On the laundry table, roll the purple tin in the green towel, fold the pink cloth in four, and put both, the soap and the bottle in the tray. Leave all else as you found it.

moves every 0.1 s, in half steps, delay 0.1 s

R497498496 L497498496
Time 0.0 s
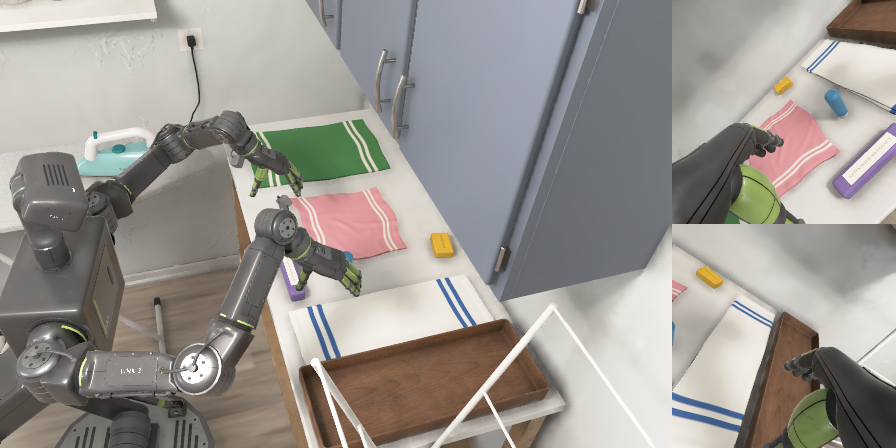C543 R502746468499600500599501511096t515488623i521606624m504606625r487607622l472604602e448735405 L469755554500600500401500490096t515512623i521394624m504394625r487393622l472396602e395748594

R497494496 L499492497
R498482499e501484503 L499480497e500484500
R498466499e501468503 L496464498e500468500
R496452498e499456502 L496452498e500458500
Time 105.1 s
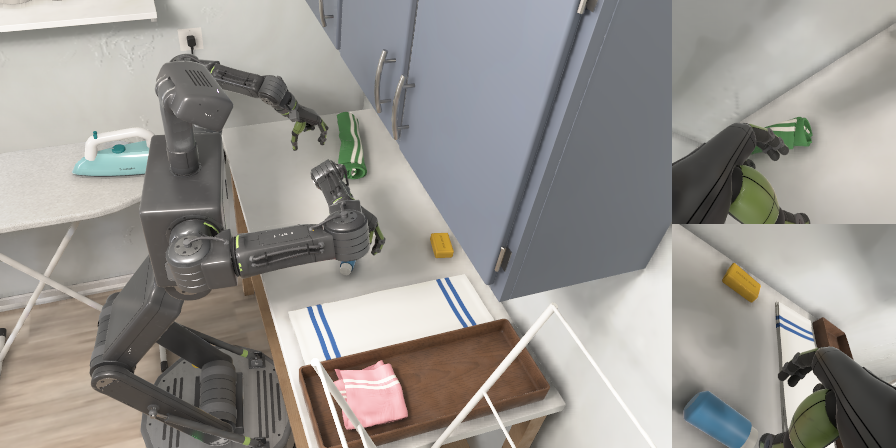C543 R524784537494597475597500476064t515507625i524586626m506587625r490540566l478539560e512720480 L488765626500600501411500454071t515496624i523411626m507410625r490460566l479461559e397723648

R484508539469500506500e471538582
R487506529477500506500e472520564
R490504518486500504500e479500543
R494500506495500502500
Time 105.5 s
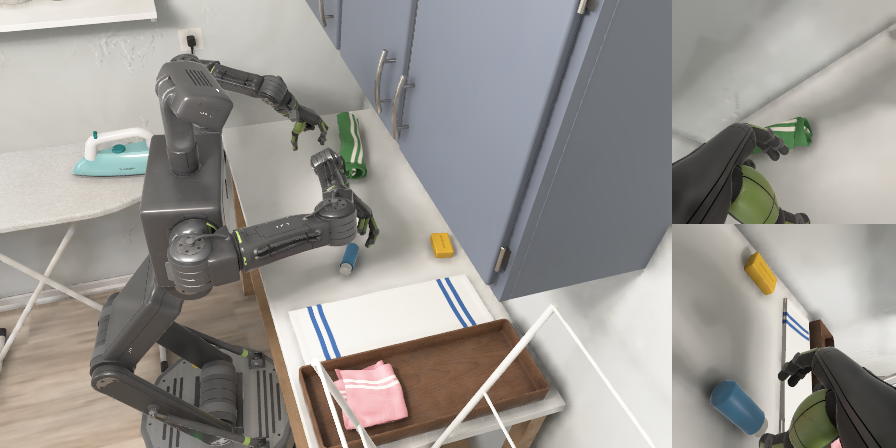C543 R520786545489588454597500476064t515507625i524586626m506587625r490540566l478539560e506727497 L488765626500600500411500454071t515496624i523411626m507410625r490460566l479461559e397723648

hold
hold
hold
R498520499t500504500i500496500m500495500e497522505
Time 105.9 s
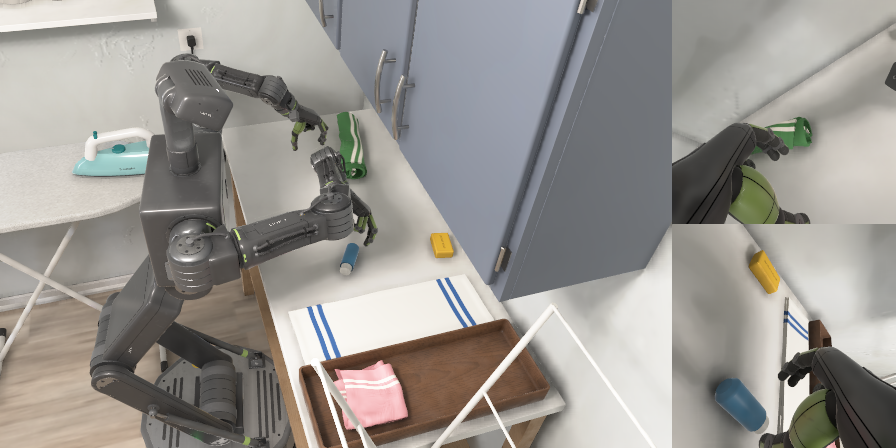C543 R520786546488587451597500476064t515507625i524586626m506587625r490540566l478539560e505726500 L488765625500600501411500454071t515496624i523411626m507410625r490460566l479461559e397723648

R498542499e496544507
R498550499i500496500m500495500e494552506
R498548499499500497500t500503500i500495500m500495500e491552509
R499542497t500503500i500495500m500495500e492544502
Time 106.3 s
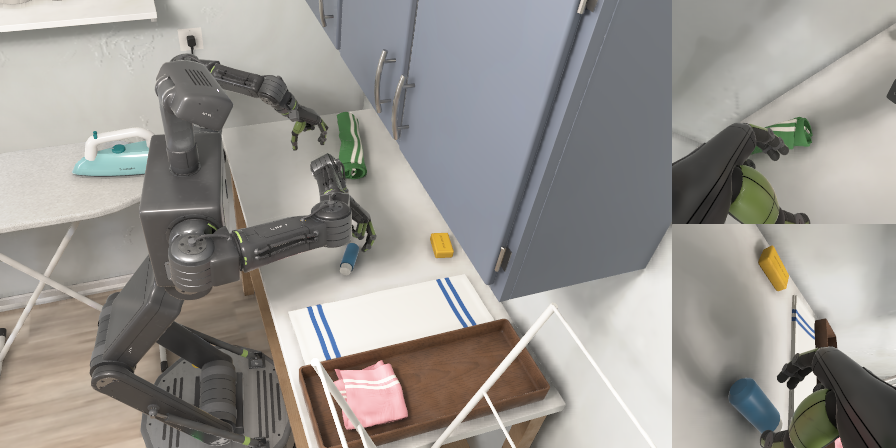C543 R520794546488587452597500476056t515511625i524582626m506582625r490540566l478539560e504734500 L488765626500600500411500454071t515496624i523411626m507410625r490460566l479461559e397723648

R499532497t500504500i500495500m500495500e493534505
R499516497t500504500i500494500m500495500
Rt500504500i500494500m500495500
Rt500504500i500494500m500495500
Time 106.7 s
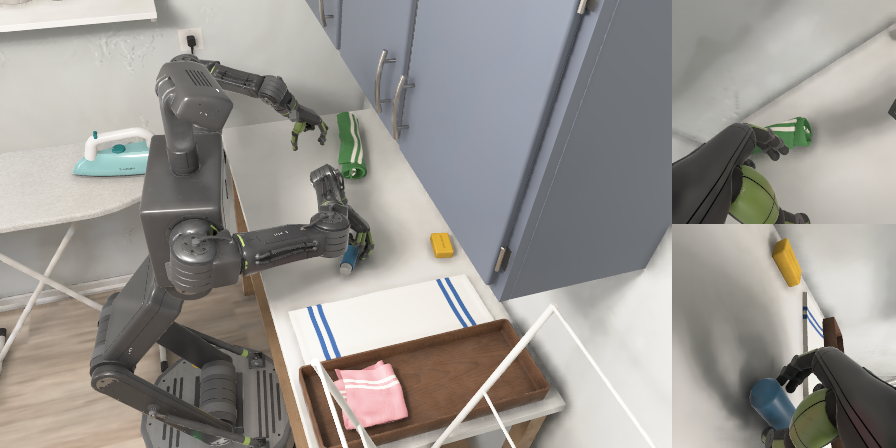C543 R520801546488586451597499476046t515515625i524576626m506576625r490540566l478539560e503741501 L488765626500600500411500454071t515496624i523411626m507410625r490460566l479461559e397723648

Rt500505500i500494500m500495500
Rt500505500i500494500m500495500
Rt500505500i500493500m500495500
Rt500500499i499499500m500495500
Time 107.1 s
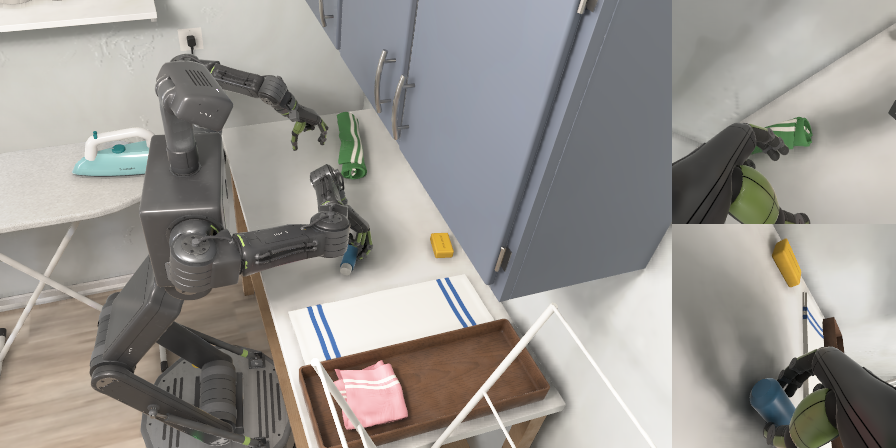C543 R520801546489587451597499476036t515519625i524569626m506570625r490540566l478539560e503741500 L488765626500600500411500454071t515496624i523411626m507410625r490460566l479461559e397723648

Rm500495500
Rt501508499i499494499m500498499
Rt501517498i499490498m500496498r500500498l501500498
Rt501520497m500496498r500500497l501500497
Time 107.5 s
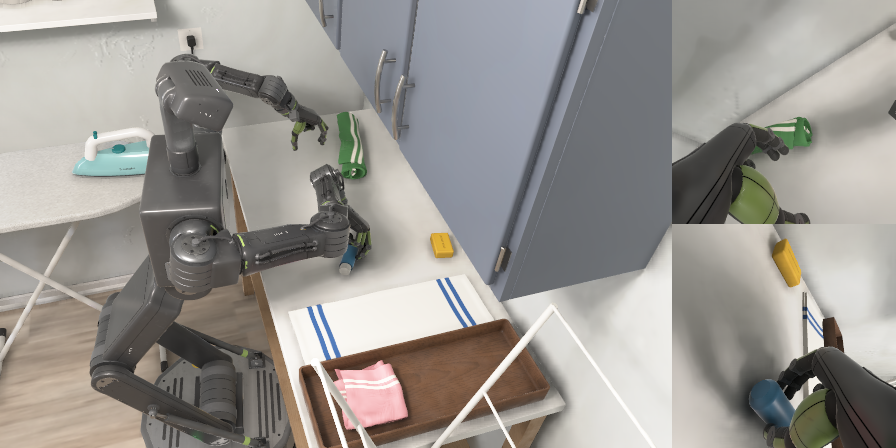C543 R520801546489587451597499476034t515518624i523568626m506566626r490540566l478539560e503741500 L488765626500600500411500454071t515496624i523411626m507410625r490460566l479461559e397723648

Rt501518496i499491497m500495497
Ri499490497r500500497l501500497
Rt502516497m499494498r500500497
Rl500500498
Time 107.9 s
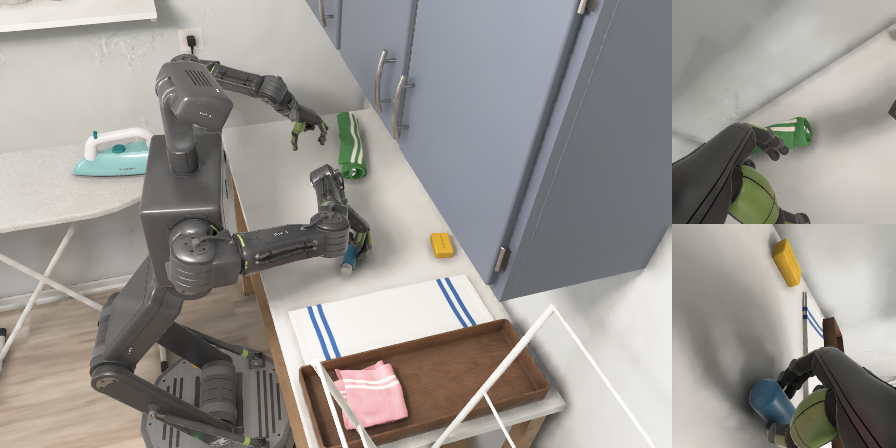C543 R520801546489587451597499476031t514521624i524567626m507567625r490540562l479539556e503741500 L488765626500600500411500454071t515496624i523411626m507410625r490460566l479461559e397723648

Rr500500497l500500498
hold
R497494496t503516497r500501497l500501498
R497470496503502499500e504476500
R501446494505502498500e511450492
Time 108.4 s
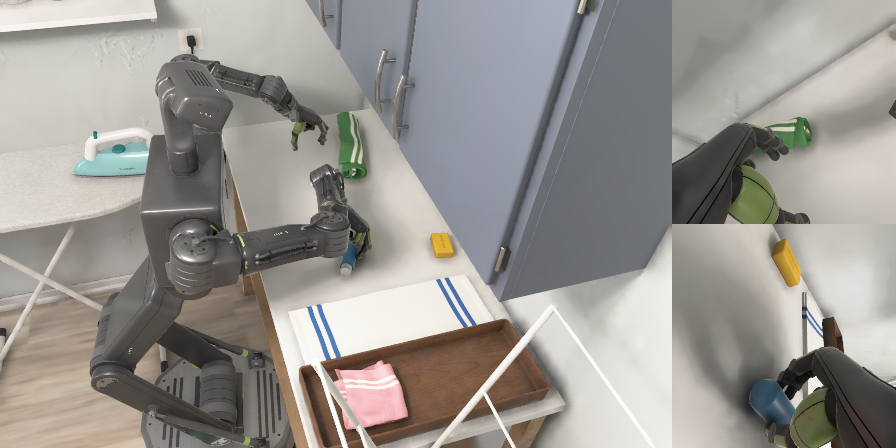C543 R520800546488587451597499476031t515521625i524567626m506566625r490541558l479540553e503741500 L488765626500600500411500454071t515496624i523411626m507410625r490460566l479461559e397723648

R509442484515502494500t502517496i498489497r499501498l500501498e521452470
R516452475524504490500t501519496i498488497m500494498e527468446
R520466468532506488500t502521495i498487496m500493497
R523476467533506486500t502522494m500492497r500502499l500501499
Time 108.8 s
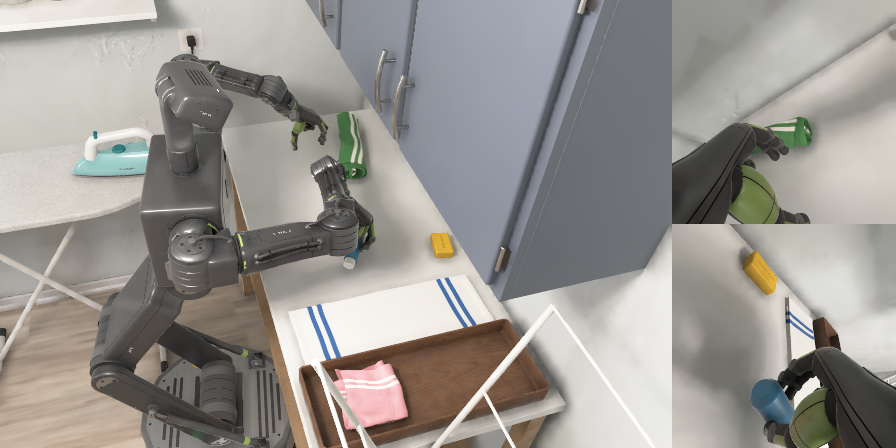C543 R523790543493593464596497473031t515521625i524567626m506566625r490542556l478541551e508732493 L488765626500600500411500454071t515496624i523411626m507410625r490460566l479461559e397723648

R522480468533506486500e520484434
R521480470534506484500e516468433
R520482468533506486500e511456433
R521482466533506486500e508464431
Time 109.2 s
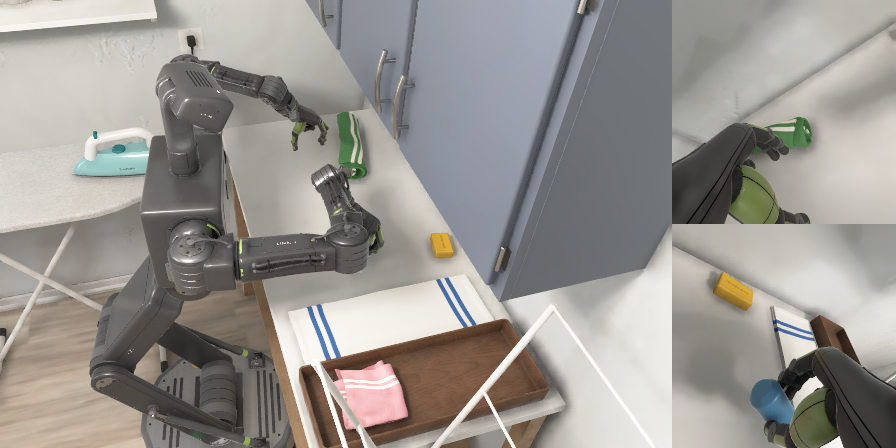C543 R528786538503599489595494468030t515521624i524567626m506566625r490543555l478542550e512728477 L488765626500600500411500454071t515496624i523411626m507410625r490460566l479461559e397723648

R521484466533506486500e505490432
R520484468533506486500e502498428
R520486468533506486500
R520486468533508486500
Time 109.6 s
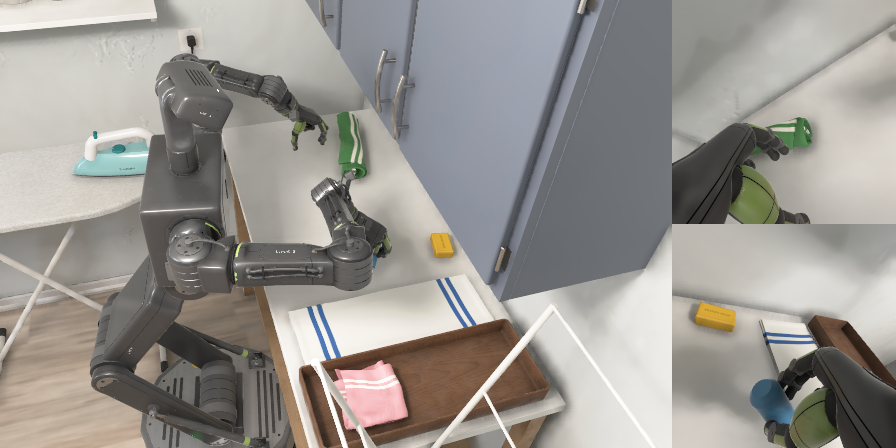C543 R534783532513598513592493462030t515521624i524567626m506566625r490543555l478542550e514723461 L488765625500600500411500454071t515496624i523411626m507410625r490460566l479461559e397723648

R520484468533506486500
R520484468533506486500e489528428
R522486468534506484500
R522488468534506484500
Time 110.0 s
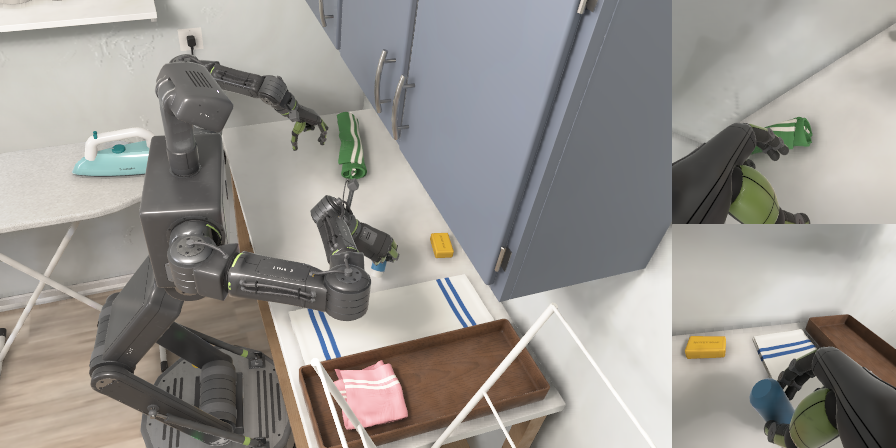C543 R539780526525590536589493456030t515521624i524567626m506566625r490543555l478542550e512727446 L488765626500600500411500454071t515496624i523411626m507410625r490460566l479461559e397723648

R520486468533506486500
R520486468533506486500
R522488468534506484500
R521488470534506484500
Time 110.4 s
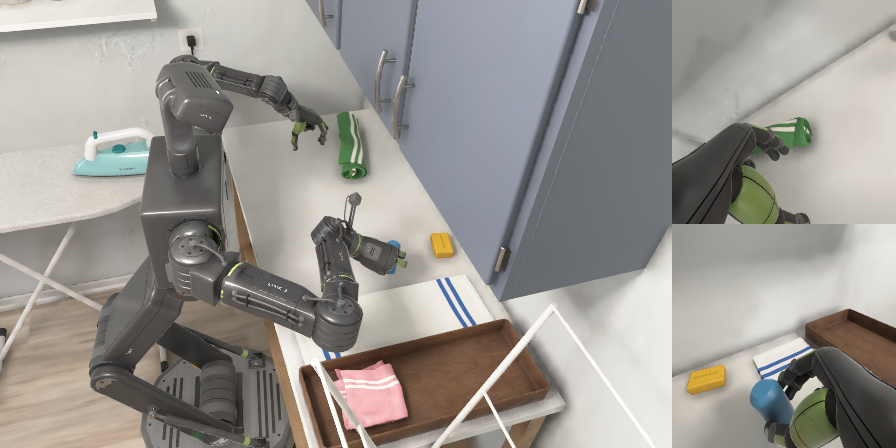C543 R545777520536575556587495450030t515521624i524567626m506566625r490543555l478542550e507733432 L488765626500600500411500454071t515496624i523411626m507410625r490460566l479461559e397724648

R521488470533506486500
R520488472532506488500e466542454
R515490476525504488500e469542465
R508494481516502491500e477528476
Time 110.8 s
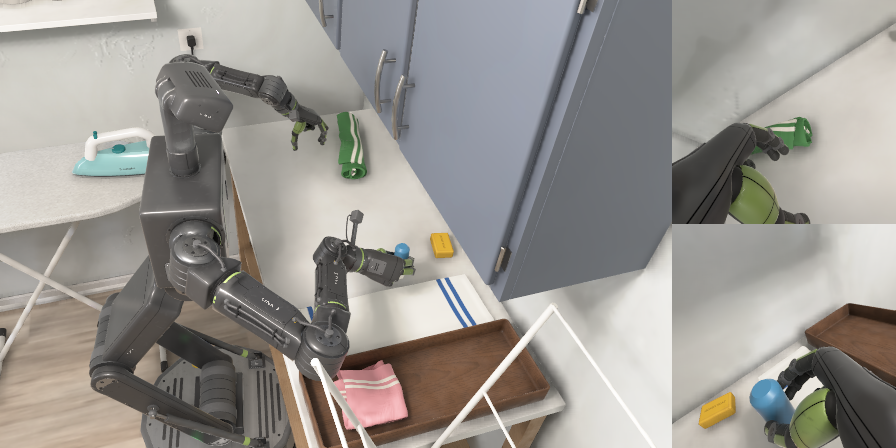C543 R550774515545555570584499446030t515521624i524567626m506566625r490543555l478542550e500741421 L488765626500600500411500454071t515496624i523411626m507410625r490460566l479461559e397723648

R503496490509502496500
hold
hold
hold
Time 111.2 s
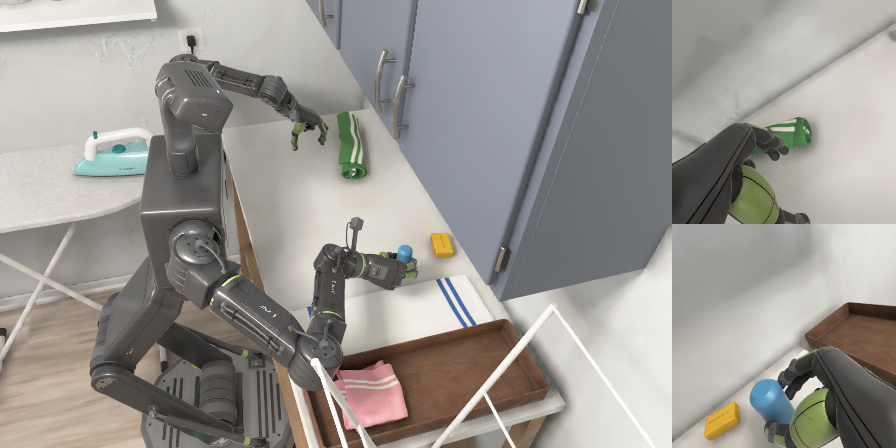C543 R551773513548550572584500445030t515521624i524567626m506566625r490543555l478542550e497744418 L488765626500600500411500454071t515496624i523411626m507410625r490460566l479461559e397723648

R521496482e487512486
R546494461e478508474
R563494446499500502500e479490468
R572490439e482476470
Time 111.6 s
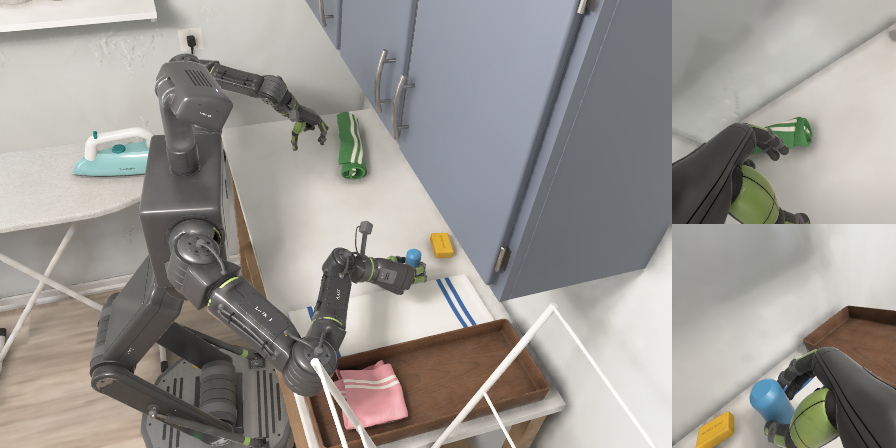C543 R558773509547550572584500445030t515521624i524567626m506566625r490543555l478542550e495746415 L488765626500600500411500454071t515496624i523411626m507410625r490460566l479461559e397723648

R578490435501500503500
R578490435
R578490435
R578490435499500502500
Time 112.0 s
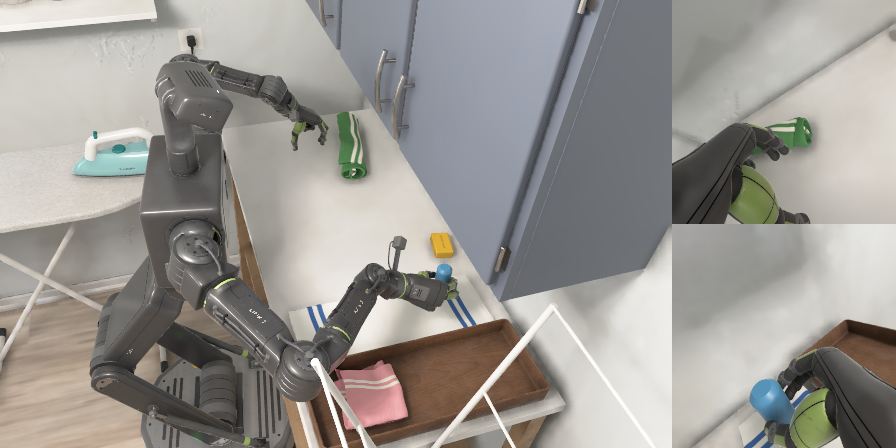C543 R575771495546551572584501445030t515521624i524567626m506566625r490543555l478542550e492741410 L488765625500600500411500454071t515496624i523411626m507410625r490460566l479461559e397723648

R578490435t501522495i498486496m500493498e506476501
R577492437499500502500e513476509
R576498439e518482517
R573508440499502502500e519484519
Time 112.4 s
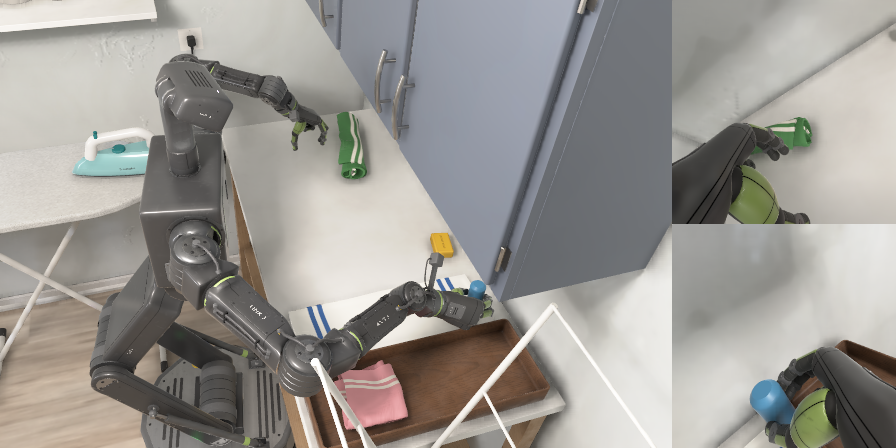C543 R593770481545552572584502446030t514521624i524567626m506566625r490543555l478542550e493737410 L488765625500600501411500454071t515496624i523411626m507410625r490460566l479461559e397723648

R562538449
R546560461t504522495
R523566478
R507558490
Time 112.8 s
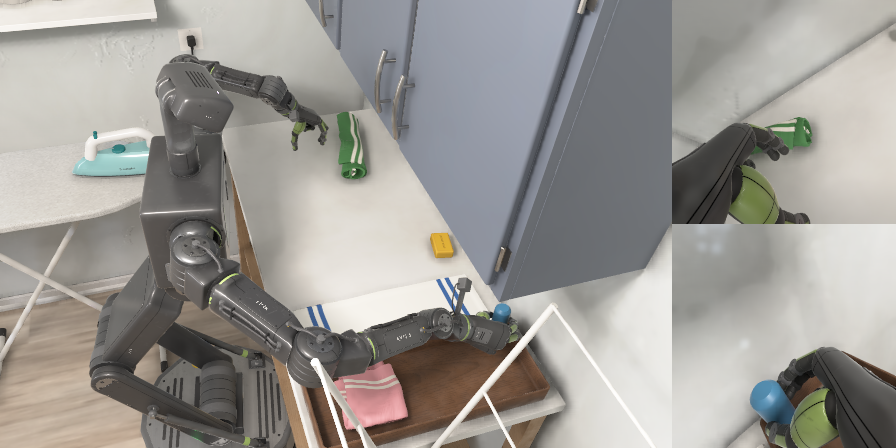C543 R606780472545553572584503445030t514521624i524567626m506566625r490543555l478542550e497737415 L488765625500600501411500454071t515496624i523411626m507410625r490460566l479461559e397723648

R499538497
R497522501
R498510499
R498502499
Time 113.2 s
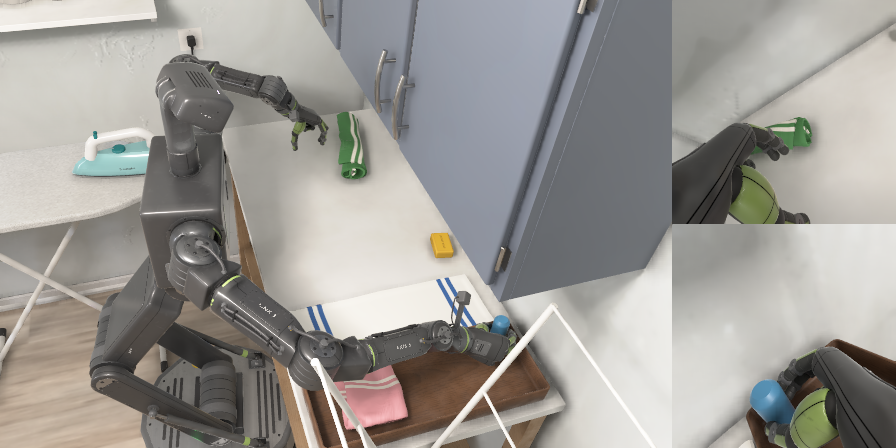C543 R606788471545553572583503445030t514521624i524567626m506566625r490543555l478542550e497743417 L488765625500600501411500454071t515496624i523411626m507410625r490460566l479461559e397723648

hold
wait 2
Rt505522495
R497496501
hold
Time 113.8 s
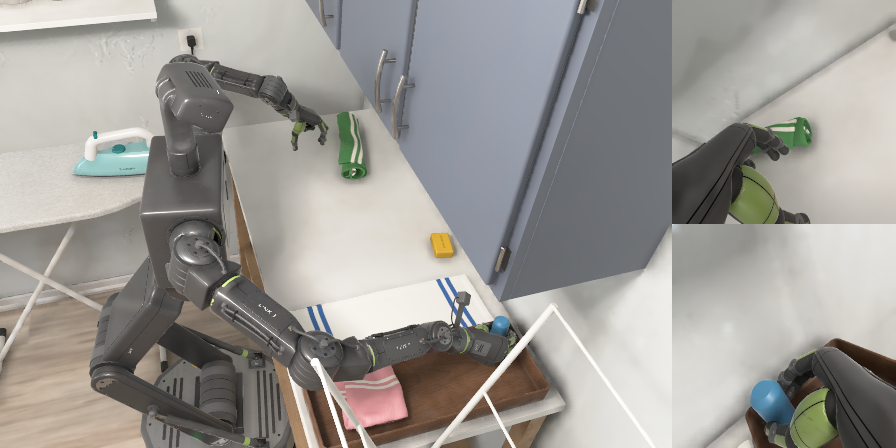C543 R607788471546553572583503445030t514521625i524567626m506566625r490543555l478542550e497744418 L488765625500600501411500454071t515496624i523411626m507410625r490460566l479461559e397723648

hold
hold
R496498498
R496500498
R498502499
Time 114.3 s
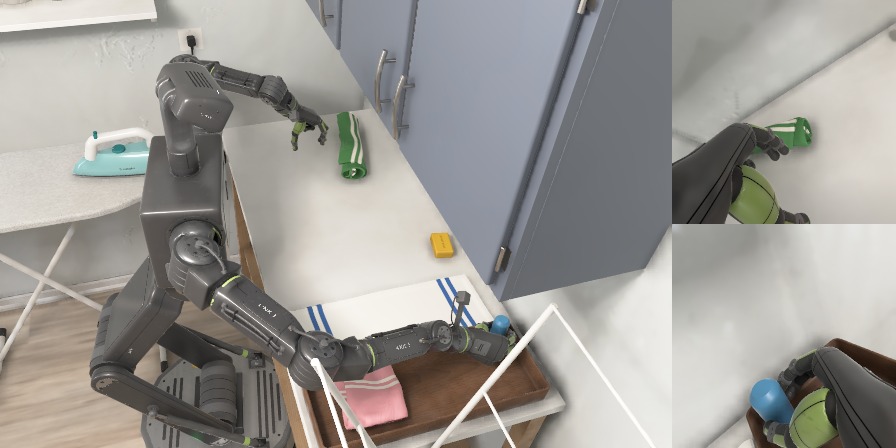C543 R606788471546553572583503445030t516521625i524567626m506566625r490543555l478542550e497744418 L488765625500600501411500454071t515496624i523411626m507410625r490460566l479461559e397723648

R498502499
hold
R498500499t502522495
R498502499
